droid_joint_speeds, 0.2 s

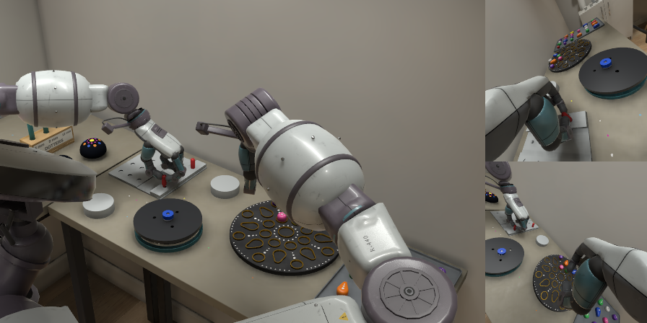R joints 139 30 -83 112 79 -72 47, 679 97 234, 0 -1 -100, 78 62 -1, 13, tips 24 35 133, 26 82 135, 9 54 93. L joints -28 97 58 103 115 -53 -42, 670 475 36, 0 0 -100, -63 77 0, 0, tips 24 -43 132, 27 -72 135, 9 -53 84. Torso joints 282. Camera 20 -719 962, 51 67 -54, 80 -60 2

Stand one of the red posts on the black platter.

[0.00, 0.00, 0.00, 0.00, 0.00, 0.00, 0.00, 0.89, 0.000, 0.000, 0.000, 0.000, 0.000, 0.000, 0.000, 0.000, 0.000, 0.08, -0.01, 0.03, 0.00, 0.00, -0.10, 0.05, 1.00, 0.000, 0.000, 0.000, 0.000, 0.000, 0.000, -0.004, 0.001, -0.006, 0.000]
